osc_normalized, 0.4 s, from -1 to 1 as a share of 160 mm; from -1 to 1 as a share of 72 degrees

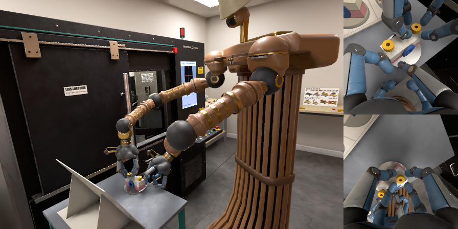R 705 -79 942, 0 -1 -100, -73 -68 0, 38, tips 0 -29 179, 29 0 179, 0 29 179, -29 0 179. L 614 -42 887, 71 1 -70, 51 -70 51, 15, tips 0 0 179, 34 0 132, 0 -34 132, -34 0 132. Base. Camera 665 937 1492, -22 -95 -22, -97 23 -5

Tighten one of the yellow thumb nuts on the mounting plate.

[-0.001, 0.001, -0.004, 0.005, -0.003, 0.029, 0.61, 0.000, 0.000, 0.000, 0.000, 0.000, 0.000, 0.000, 0.000, 0.000, 0.000, 0.000, 0.000, 0.000, 0.000, 0.000, 0.000, 0.000, 0.000, 0.88, 0.000, -0.008, 0.000, 0.000, 0.000, 0.000, 0.000, 0.000, 0.000, 0.000, 0.000, 0.000, 0.000, 0.000, 0.000]
